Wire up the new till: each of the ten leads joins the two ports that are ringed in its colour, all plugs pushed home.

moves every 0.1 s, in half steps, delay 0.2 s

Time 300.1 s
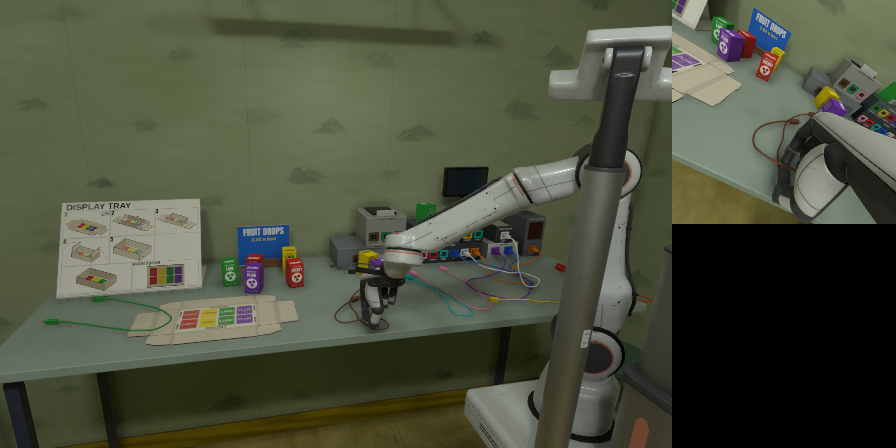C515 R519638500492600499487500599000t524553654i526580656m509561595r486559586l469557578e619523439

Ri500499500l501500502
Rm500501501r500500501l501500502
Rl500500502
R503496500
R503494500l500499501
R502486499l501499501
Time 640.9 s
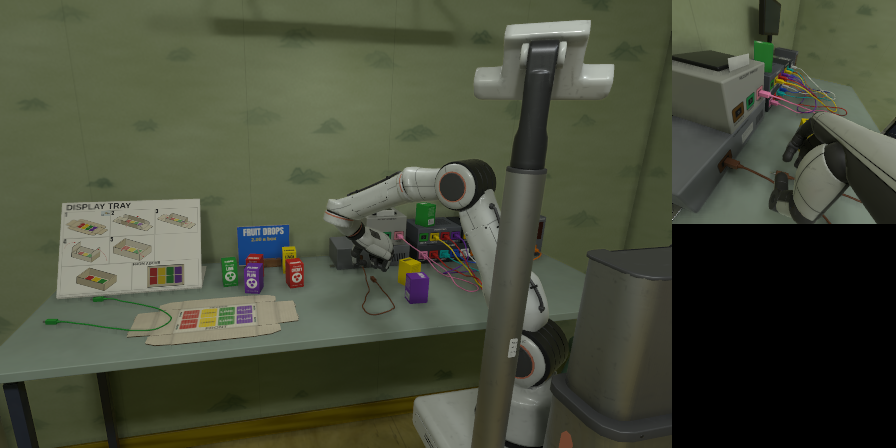C515 R526627573493591542598500518010t525544655i525589657m509562606r486557594l469556584e564534463

hold
hold
R505508504500490497500t500502500i500499500
R507518510502478493500
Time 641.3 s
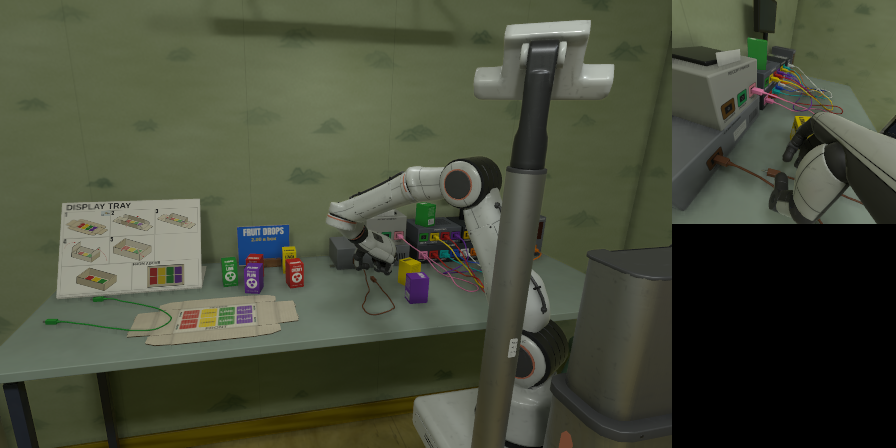C515 R528628569493591541598500518010t525544655i525589657m509562606r486557594l469556584e565533461

R510522513503472490500
R510522513503474490500
R507528510502480493500
R506534505502486496500
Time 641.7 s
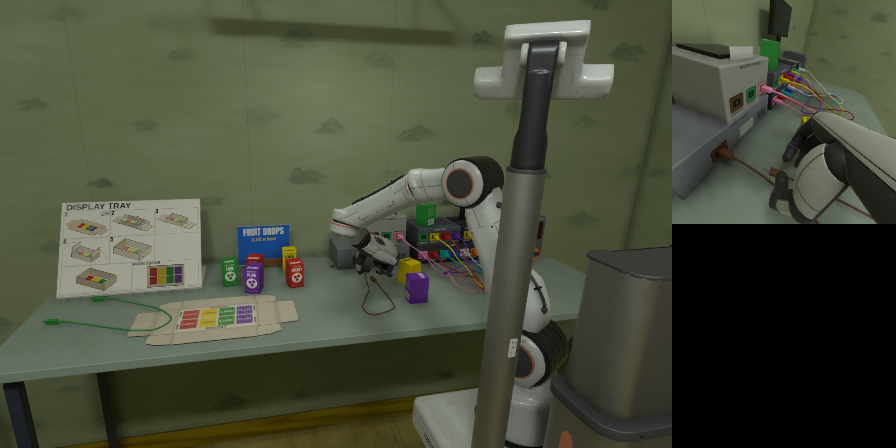C515 R529631571492591541595495531008t525546655i525588657m509562606r486557594l469556584e567532460

R504532502500492497500
R503524500
R502512499
hold
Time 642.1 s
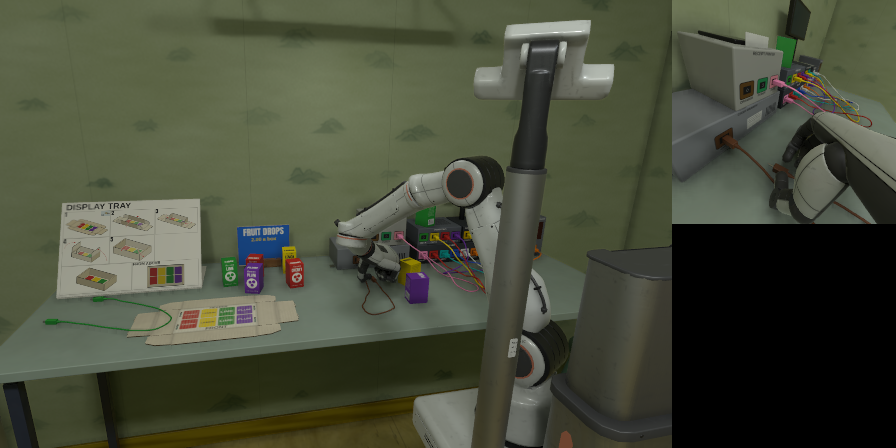C515 R530638573491591540591491541008t525546655i525588657m509562606r486557594l469556584e566532461

R503500498t499500500
hold
hold
Rt498499500
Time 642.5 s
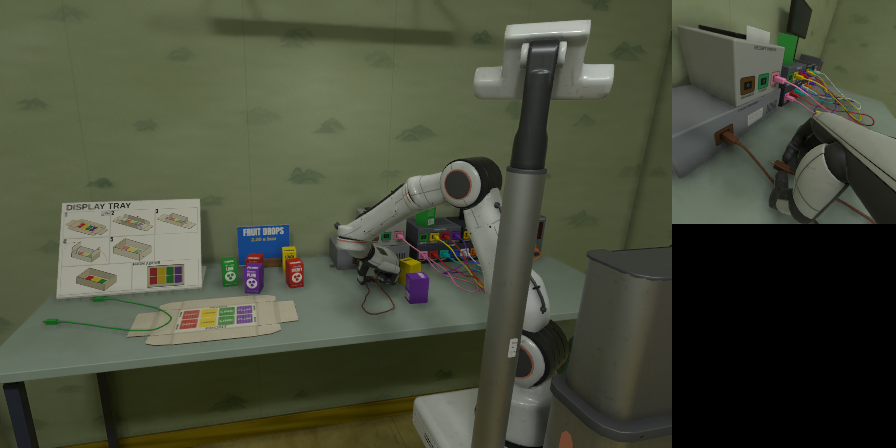C515 R530640573491591541591491541007t525546655i525588657m509562606r486557594l469556584e566533462

Rt499502500i500497500
Rt499504500i500495500
Ri500495499
Rt499503500i500494499
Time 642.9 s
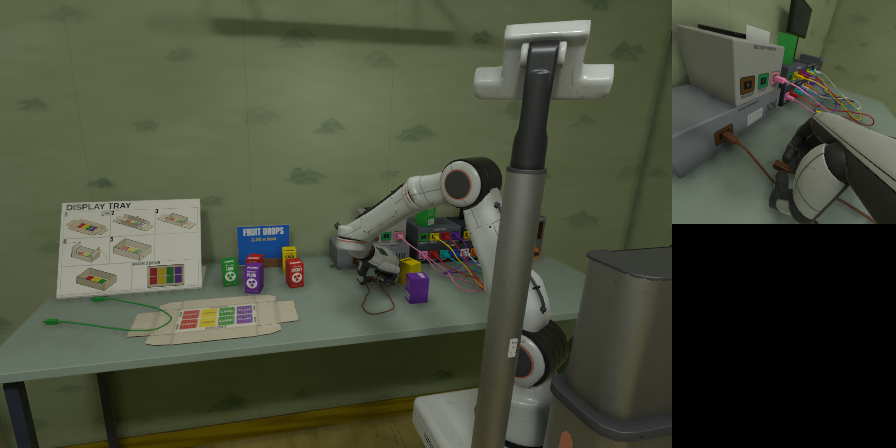C515 R530640573491591540591491541007t525546654i525588657m509562606r486557594l469556584e566533462

Rt499502501i501495500
Rt499502500i500495500
Ri500498499
Rt500507497i501493496m500500496r500501497l501500497
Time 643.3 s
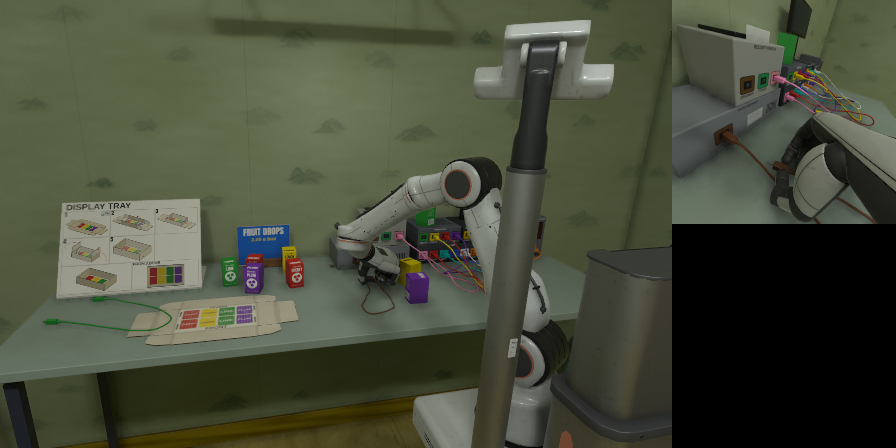C515 R530640573491591540591491541000t525550655i526582657m509562605r486557594l469556584e566533462

Rt501511495i503488494m500499495r500500496l501501496
Rt501512495i502488494r500500496
Rm500500495r500500496l501501496
Rm500500495r500500496
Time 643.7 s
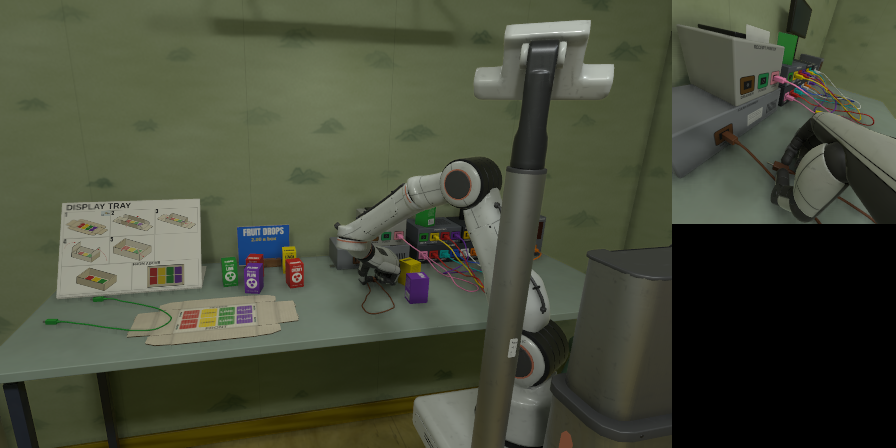C515 R530640573491591540591491541000t525551654i526580656m509562602r486557591l470556582e566533462

Ri502489494r500501496l500501497
Rm500500496r500501496l500501497
Rm500500496r500501496l500501497
hold
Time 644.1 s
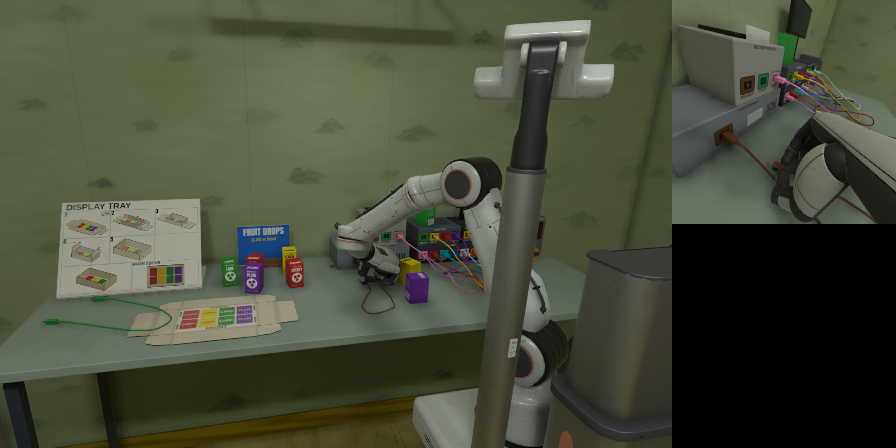C515 R530640573491591540591491541000t525551655i526579656m509561596r486557586l470557578e566533462

Rm500501496r499501496l500501497
hold
hold
R502478499503500500500m500502498r500502499
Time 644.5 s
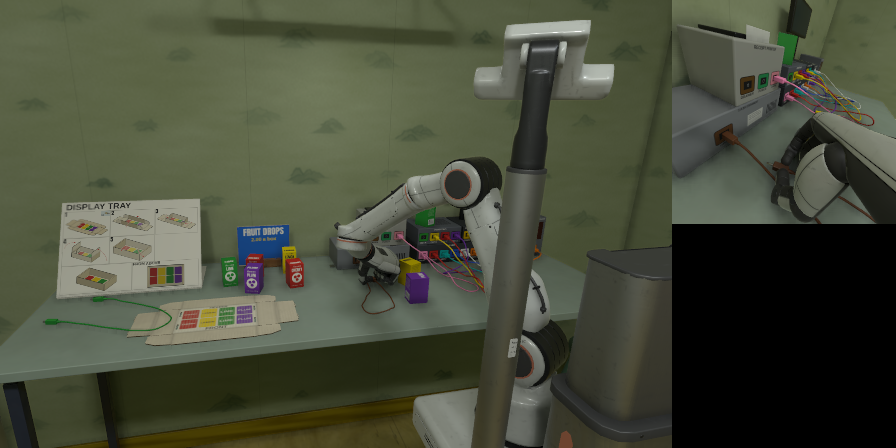C515 R530640573491591540591491541000t525551655i526579656m509561592r486558582l470558574e566533462

R499458498
R483448491501494502500
R465454481500488500500
R449470473502482499500
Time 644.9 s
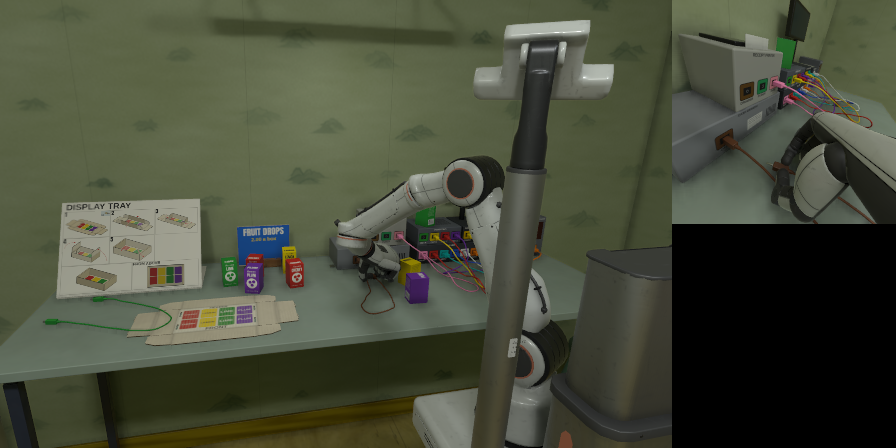C515 R530636573490590542591491541000t524551655i526579656m509564589r486560580l469559573e567532460

R437490470500478500500
R432500466500476500500
R432502466501478502500
R435504467501478502500
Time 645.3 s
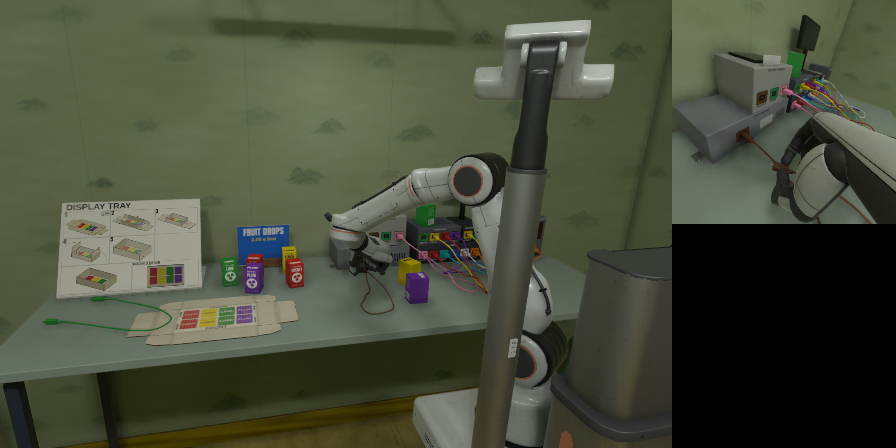C515 R519630568486591540585490552000t524551655i526579656m509564589r486560580l469559573e568530455

R441510472498480501500
R463528481498486501500
R484542492
R499540498
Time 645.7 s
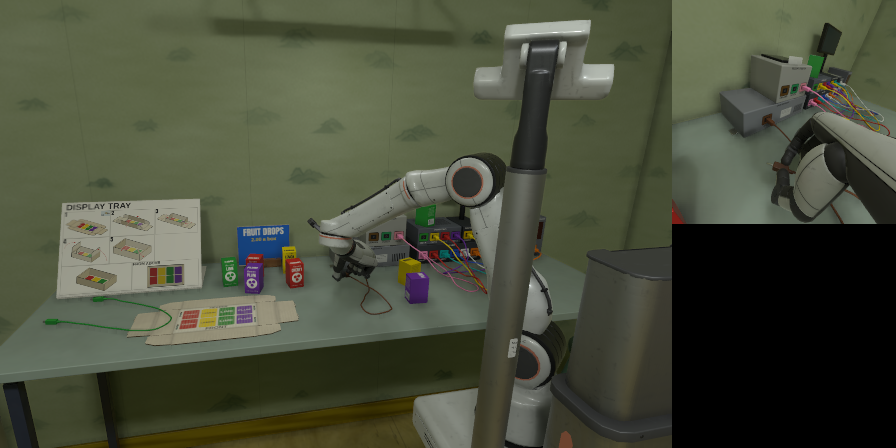C515 R506631561480590538577490563000t524551655i526579656m509564589r486560580l469559573e566530453

R503528498
R503514498
hold
hold
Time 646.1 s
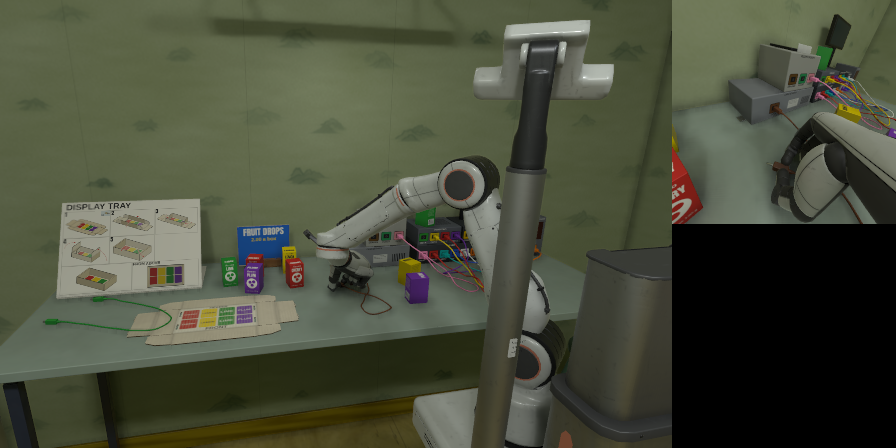C515 R502639560479591537574490567000t524551655i526579656m509564589r486560580l469559573e563532455

R503500500500498500500t501509496i502491496
R503498500498498501500t500503499i500497499
R503498500t500499500i500501500
Rt500498500
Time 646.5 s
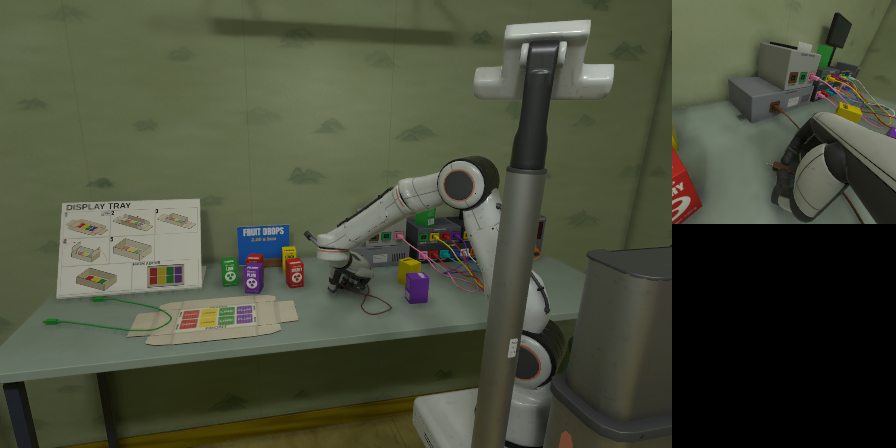C515 R502640560478590537573491567000t524551654i526579656m509564589r486560580l469559573e563532455

R503496500t500498500i500502500
R503490500t500497500i500502500
R502474499t500494500i499507499m500499503r500499502l500499502
R502460499t500489501i499512500m500499508r500498506l500498505
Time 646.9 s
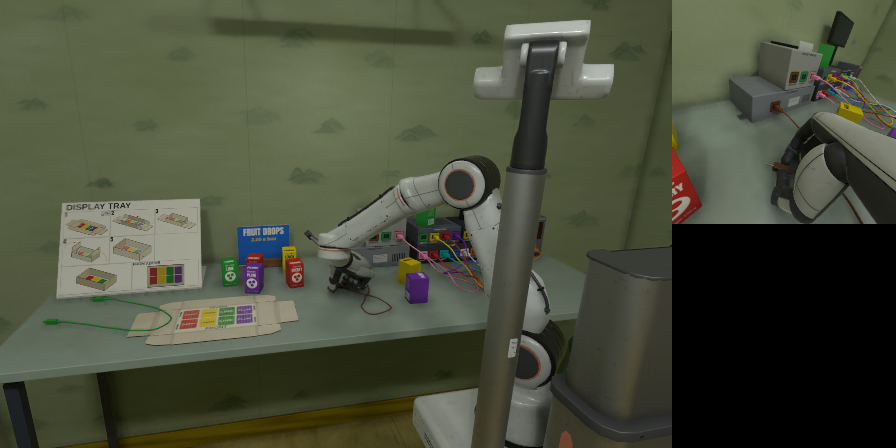C515 R502640560478591536573491567002t524549655i526581657m509564589r486560580l469559573e563531455

R502452499t500490501i499512500m500499508r500498505l500498504
R502452499t500494500i499507500m500500509r500498509l501498507
R502468499m499500508r500499507l501499506
R502488499m499499507r500499506l501499506
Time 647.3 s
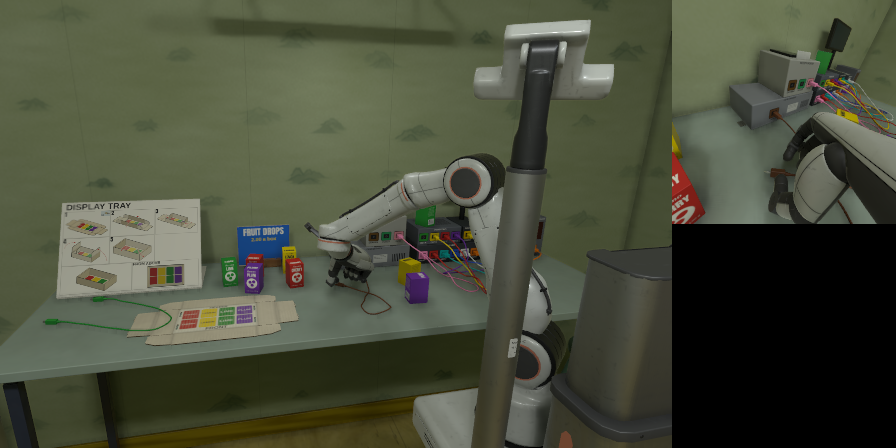C515 R502633560478591536573492567017t524539655i525593657m509563595r486558585l469557577e565530453

Rr500500503
Rm500500502r500500502
Rl500500501
Rm500500501
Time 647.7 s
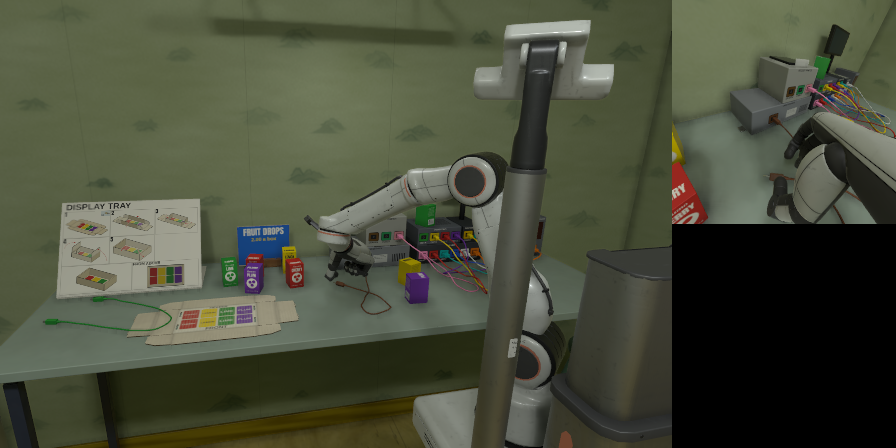C515 R502629560478591536573491567020t524537655i524595656m508562604r486557592l470556584e567529452

hold
hold
hold
hold
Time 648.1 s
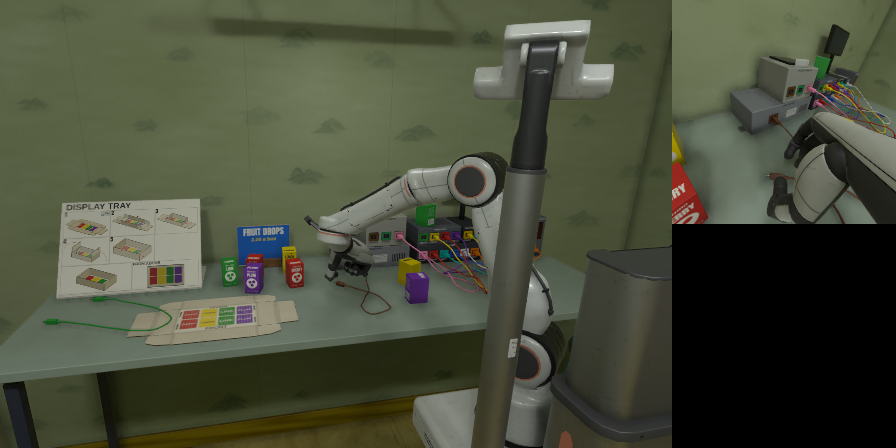C515 R502629560478591536573491567020t524537655i524595656m509562605r486557593l469556584e567529452

hold
hold
hold
R519482498497502500500t500499500i500502500
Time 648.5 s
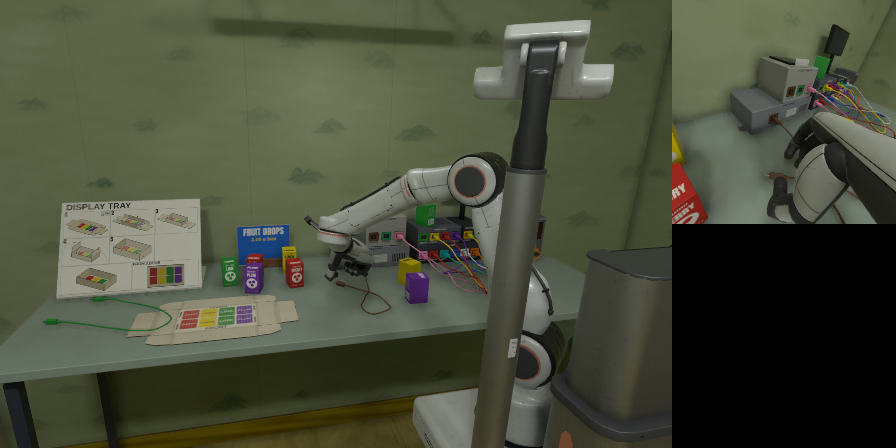C515 R502629560478591536573491567020t524537655i524595656m509562605r486557593l469556585e567529452

R535462496494506502500t499493502i499507502
R552442496490510503500t497491506i498509506
R561434494488510501500
R574440499488510501500
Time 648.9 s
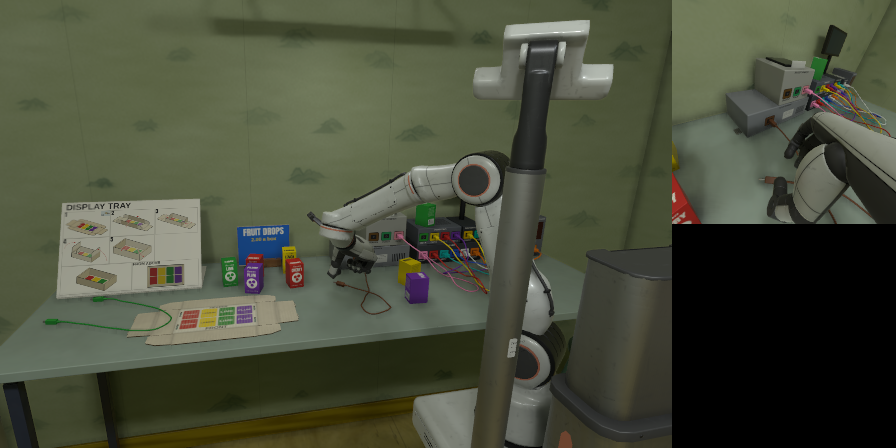C515 R504627560478591535574492567021t524537655i524597656m509562605r486557593l469556585e570528450

R584454501490510500500
R590476507494508499500
R596490510497508500500
R598498513499506498500t501500500
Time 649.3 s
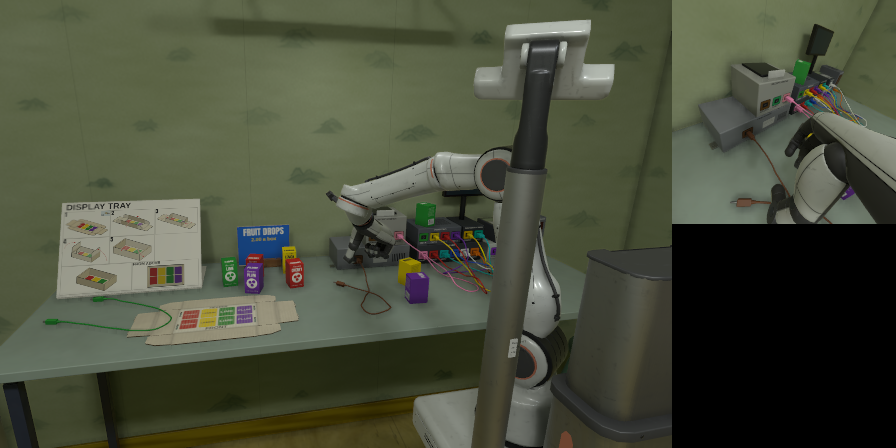C515 R520613559479593529580499561034t521528661i522605662m508562605r486557593l469556585e579525445

R598500513498506497500
R594500511498506497500
R586500510500506497500
R574500509500506497500
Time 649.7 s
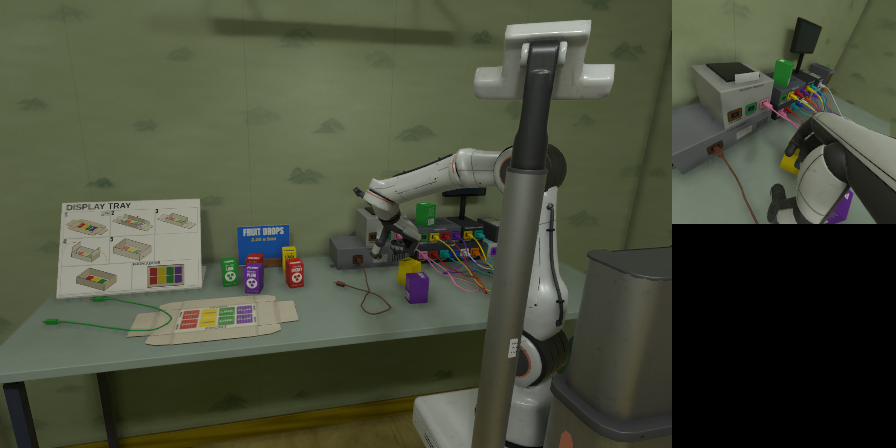C515 R541613562480594527582501557034t522528661i522605662m508562605r486557594l469556585e586523440

R563500507
R549500505499504498500
R534500505
R518498501500502497500
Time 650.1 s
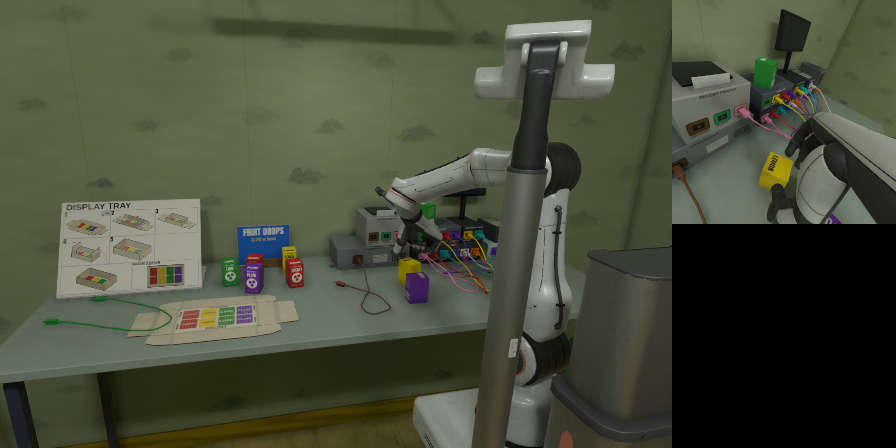C515 R557613564482594527584501555033t522529661i522605662m508562605r486557594l469556585e590523437

R507498500
hold
hold
hold
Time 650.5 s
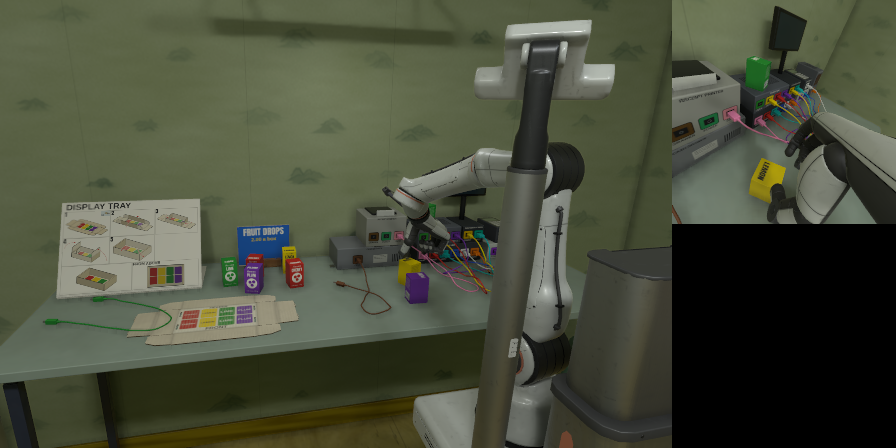C515 R562613565483595527584500554033t522529661i522605662m508562605r486557594l469556585e590523436

R493514508
R487532512500498500500
R490546510
R497548502
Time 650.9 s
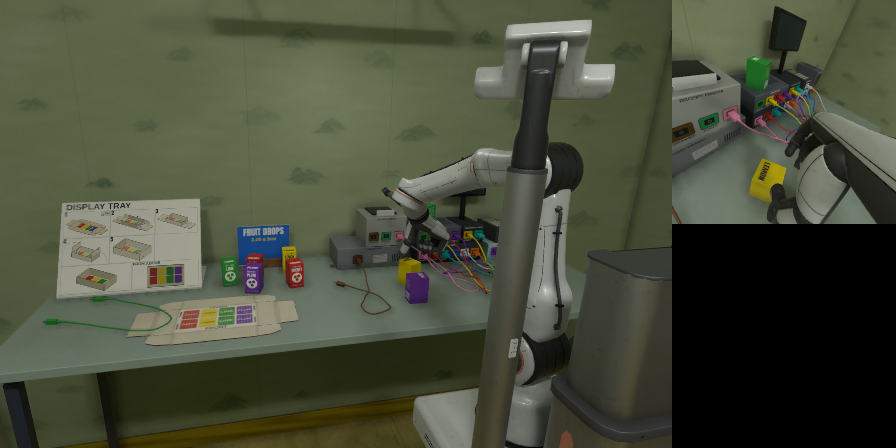C515 R562613565483595527585500553033t522529661i522605662m508562605r486557594l469556585e590523437

R500540497
R500530497
R502514499
R502504499
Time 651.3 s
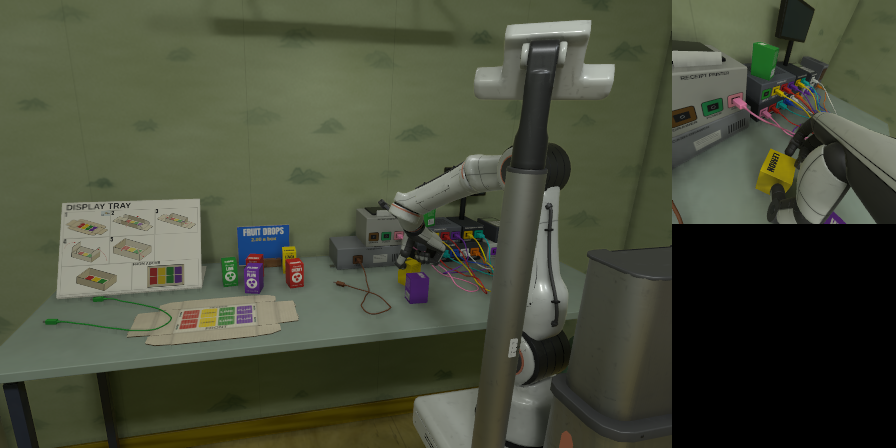C515 R560624567483595527584500554033t522529661i522605662m508562605r486557594l469556585e587523442

hold
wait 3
R500500500
Rm501500501
hold
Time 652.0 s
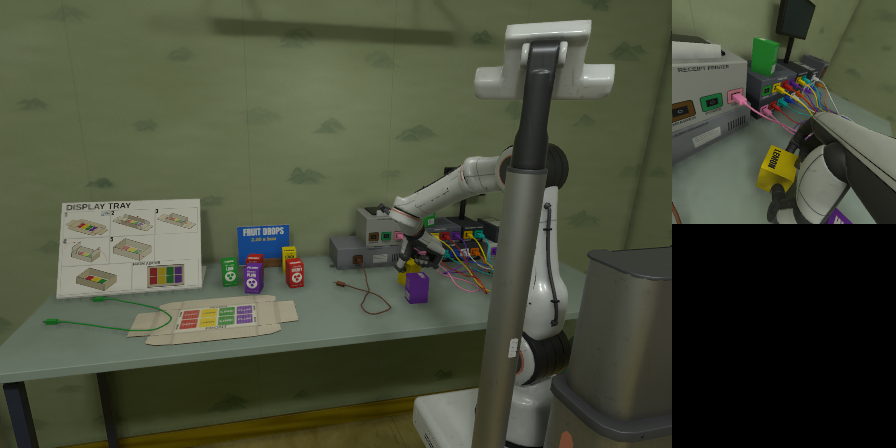C515 R560626567483595527584500554033t522529661i522605662m508562605r486557594l469556585e587524442

hold
Rt501505494i501495494
Rm499500500
Ri501496495
Ri500501500
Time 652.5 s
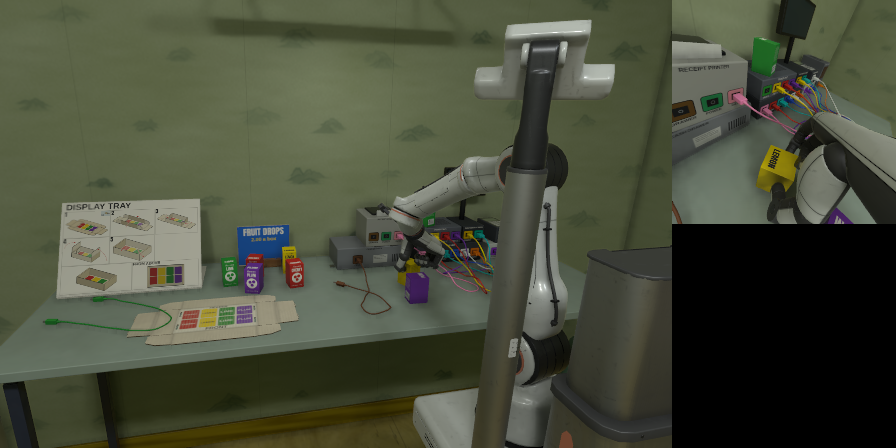C515 R560626567483595527584500554029t523531658i523602659m509562606r486557594l469556585e587524443

Rt500501500
hold
Rt501503500
Rt501505499
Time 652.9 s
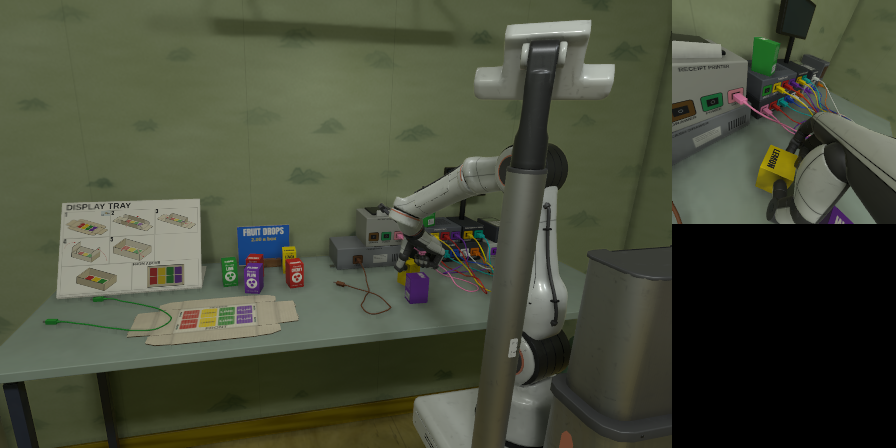C515 R560626567483595527584500554027t523533655i523601657m508562606r486557594l469556585e587524443

Rt500501499
Rt500502499i500497499m500500499r500500499l501500499
Rt500504499i501494499m500500496r500500496l501500496
Rt501506498i501494498m500499495
